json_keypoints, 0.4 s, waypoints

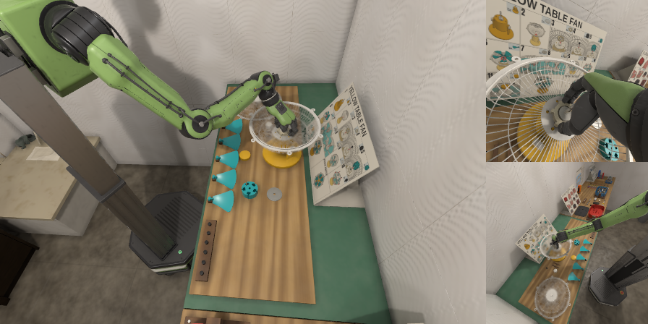R 481 -508 167, 11 5 -99, -8 -99 -6, 43, tips 11 16 124, 24 70 125, 9 78 125, -11 43 56. Base. Camera -153 -857 887, 44 42 -79, 62 -78 -7
{"arm": {"points": [467.6, -513.4, 286.2, 483.4, -476.5, 168.8, 478.2, -539.2, 165.3], "thumb": [11.0, 15.9, 124.3], "index": [24.1, 69.9, 125.3], "middle": [8.9, 78.0, 124.9], "ring": [-10.6, 43.2, 56.0]}, "base": [0.0, 0.0, 0.000]}

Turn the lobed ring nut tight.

{"arm": {"points": [464.1, -513.2, 286.2, 482.3, -483.1, 169.1, 473.4, -529.0, 165.3], "thumb": [20.4, 36.0, 121.2], "index": [22.7, 61.3, 123.2], "middle": [6.1, 66.6, 122.5], "ring": [-10.3, 42.9, 56.0]}, "base": [-0.1, 0.0, 0.000]}
